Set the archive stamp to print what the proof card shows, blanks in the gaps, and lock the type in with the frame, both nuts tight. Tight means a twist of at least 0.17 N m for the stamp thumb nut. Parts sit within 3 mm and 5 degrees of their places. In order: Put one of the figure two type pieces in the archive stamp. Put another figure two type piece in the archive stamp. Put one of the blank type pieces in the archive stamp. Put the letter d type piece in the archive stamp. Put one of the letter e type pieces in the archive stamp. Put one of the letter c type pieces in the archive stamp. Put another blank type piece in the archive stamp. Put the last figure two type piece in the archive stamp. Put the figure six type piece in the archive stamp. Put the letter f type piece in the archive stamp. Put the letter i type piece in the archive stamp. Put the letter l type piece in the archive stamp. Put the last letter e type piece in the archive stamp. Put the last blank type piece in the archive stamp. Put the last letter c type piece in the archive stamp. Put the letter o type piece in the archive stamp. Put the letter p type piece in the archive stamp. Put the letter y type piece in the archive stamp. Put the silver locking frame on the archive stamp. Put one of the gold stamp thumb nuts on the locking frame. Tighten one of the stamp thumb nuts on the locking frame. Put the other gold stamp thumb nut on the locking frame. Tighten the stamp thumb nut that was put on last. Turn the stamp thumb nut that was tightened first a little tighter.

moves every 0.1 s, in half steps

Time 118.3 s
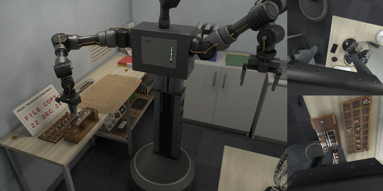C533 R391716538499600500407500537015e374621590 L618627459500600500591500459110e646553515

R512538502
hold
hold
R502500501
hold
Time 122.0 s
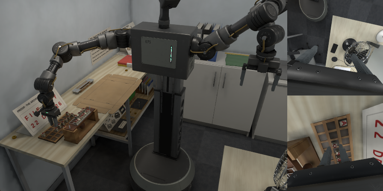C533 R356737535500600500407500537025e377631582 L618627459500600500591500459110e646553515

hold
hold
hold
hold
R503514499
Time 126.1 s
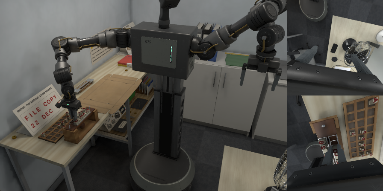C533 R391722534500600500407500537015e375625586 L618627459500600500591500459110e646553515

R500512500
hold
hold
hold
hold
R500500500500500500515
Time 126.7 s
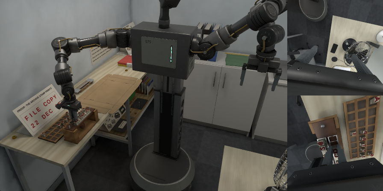C533 R391723534500600500407500537015e375625586 L618627459500600500591500459110e646553515

R500500500500500500507
hold
hold
R500490500
R500470500
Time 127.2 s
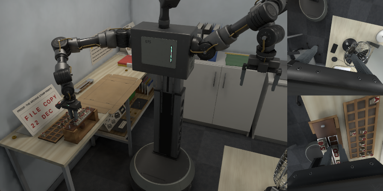C533 R391722534500600500407500537022e375625586 L618627459500600500591500459110e646553515

R482456504500500500503
R449456515
R420476524
R404506529
R401538531e496508518
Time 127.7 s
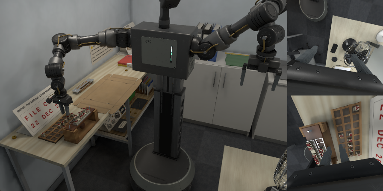C533 R375717539501600500407500537025e374622593 L618627459500600500591500459110e646553515

R405562525
R424574519
R444582515
R467576510
R484560505
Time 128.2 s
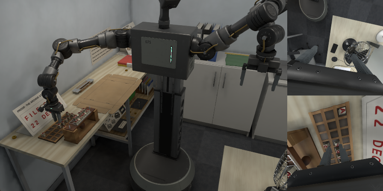C533 R360735543501600500407501537025e374629591 L618627459500600500591500459110e646553515

R496536501
R501516498
hold
hold
hold
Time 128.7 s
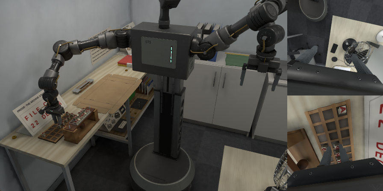C533 R360738543500600500407500537025e375632590 L618627459500600500591500459110e646553515

R498514506
R495528509
R497534509
R498528506
R500518500
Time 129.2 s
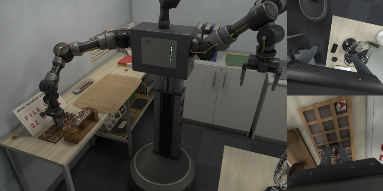C533 R359744545500600500407500537025e376635589 L618627459500600500591500459110e646553515

hold
R501502498
hold
R500500500500502500483
hold
hold
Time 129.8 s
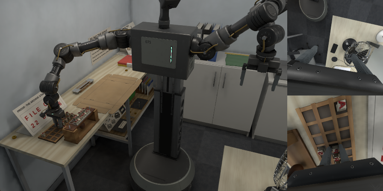C533 R359745544500600500407500537021e376636588 L618627459500600500591500459110e646553515

hold
hold
hold
R502488501
R502468501
R503442499
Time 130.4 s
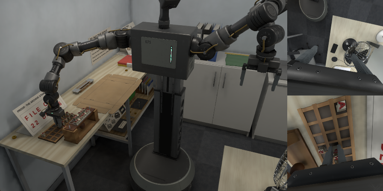C533 R359742544500600500407500537015e375634590 L618627459500600500591500459110e646553515

R508420496
R522406490500498500500
R540406482e492450510
R555414474
R566422467
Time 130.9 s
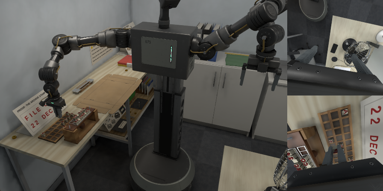C533 R366721541500600499407500537015e374623594 L618627459500600500591500459110e646553515

R576436462
R586456457
R587486459
R577516464
R555536474
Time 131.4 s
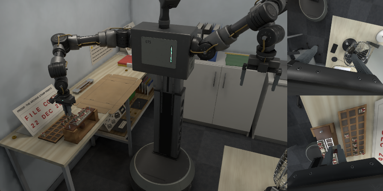C533 R386713532500600500407500537015e375620586 L618627459500600500591500459110e646553515

R527542488
R506532500
R501516504
R499504502
hold
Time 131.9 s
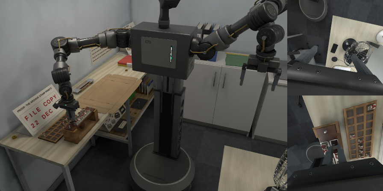C533 R389719530500600500407500537015e376624583 L618627459500600500591500459110e646553515

hold
R502506501
R501512503
R499512502
R500510500
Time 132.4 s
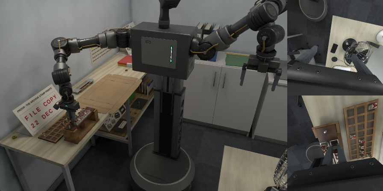C533 R389721530500600500407500537015e376625583 L618627459500600500591500459110e646553515

R500510500
R500512500
hold
hold
hold
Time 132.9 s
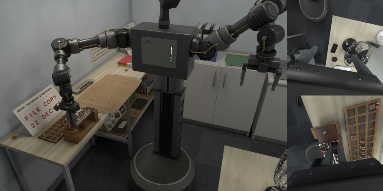C533 R389723530500600500407500537015e376626582 L618627459500600500591500459110e646553515

R500502500500500500514
R500502500500500500507
hold
hold
hold
hold
